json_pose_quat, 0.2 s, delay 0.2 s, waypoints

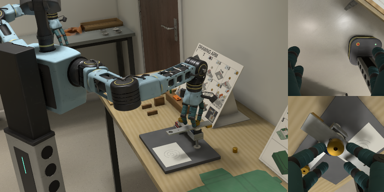R 274 -548 135, -1 9 -100, -98 -19 -1, 31, tips 19 -24 131, 19 24 131, -19 21 131, -19 -21 131. L 406 426 290, 0 0 -100, 0 -100 0, 112, tips 19 66 131, 19 -66 131, -19 -66 131, -19 66 131. Base. Camera -816 -1293 830, 68 61 -40, 64 -76 -8
{"right": {"position": [0.274, -0.548, 0.135], "rotation": [0.030, -0.770, 0.636, 0.033], "gripper": 0.031, "thumb": [0.019, -0.024, 0.131], "index": [0.019, 0.024, 0.131], "middle": [-0.019, 0.021, 0.131], "ring": [-0.019, -0.021, 0.131]}, "left": {"position": [0.406, 0.426, 0.290], "rotation": [0.000, 1.000, 0.001, -0.001], "gripper": 0.112, "thumb": [0.019, 0.066, 0.131], "index": [0.019, -0.066, 0.131], "middle": [-0.019, -0.066, 0.131], "ring": [-0.019, 0.066, 0.131]}, "base": [0.000, 0.000, 0.000]}

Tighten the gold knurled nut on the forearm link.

{"right": {"position": [0.266, -0.552, 0.137], "rotation": [0.021, -0.907, 0.419, 0.040], "thumb": [0.019, -0.023, 0.131], "middle": [-0.019, 0.023, 0.131], "ring": [-0.019, -0.023, 0.131]}, "left": {"rotation": [0.001, 1.000, 0.001, 0.000]}}
